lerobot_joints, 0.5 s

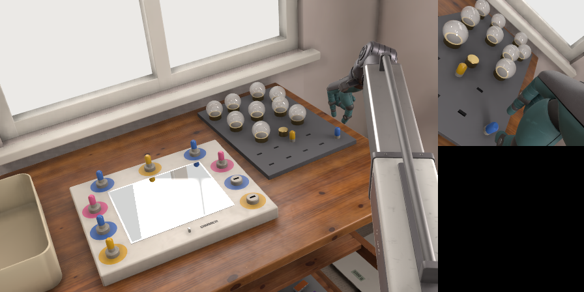R joints 61 93 310 24 -64 -43, 538 -722 866, 0 0 -100, 92 -39 0, 12, tips 15 26 122, 15 69 123, 6 36 87, -9 32 78, -18 32 70. Torso joints 526. Base. Camera -5 374 1566, 57 -62 -54, -78 -62 -10
{"j1.pos": 61.1, "j2.pos": 92.9, "j3.pos": 310.1, "j4.pos": 24.3, "j5.pos": -64.3, "j6.pos": -43.0, "grip.pos": 12, "thumb_x.pos": 14.9, "thumb_y.pos": 25.7, "thumb_z.pos": 121.9, "index_x.pos": 14.8, "index_y.pos": 68.8, "index_z.pos": 123.0, "middle_x.pos": 6.5, "middle_y.pos": 35.9, "middle_z.pos": 86.9, "ring_x.pos": -9.0, "ring_y.pos": 31.5, "ring_z.pos": 78.3, "little_x.pos": -18.4, "little_y.pos": 32.1, "little_z.pos": 70.3, "t1.pos": 525.9, "forward.pos": 0.0, "left.pos": 0.0, "turn_left.pos": 0.0}

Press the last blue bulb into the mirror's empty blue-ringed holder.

{"j1.pos": 61.0, "j2.pos": 92.1, "j3.pos": 308.4, "j4.pos": 24.4, "j5.pos": -63.4, "j6.pos": -43.3, "grip.pos": 13, "thumb_x.pos": 14.8, "thumb_y.pos": 25.1, "thumb_z.pos": 122.6, "index_x.pos": 14.7, "index_y.pos": 68.7, "index_z.pos": 123.0, "middle_x.pos": 6.5, "middle_y.pos": 36.0, "middle_z.pos": 87.0, "ring_x.pos": -8.6, "ring_y.pos": 31.2, "ring_z.pos": 77.6, "little_x.pos": -18.3, "little_y.pos": 32.5, "little_z.pos": 70.1, "t1.pos": 525.9, "forward.pos": 0.0, "left.pos": 0.0, "turn_left.pos": 0.0}
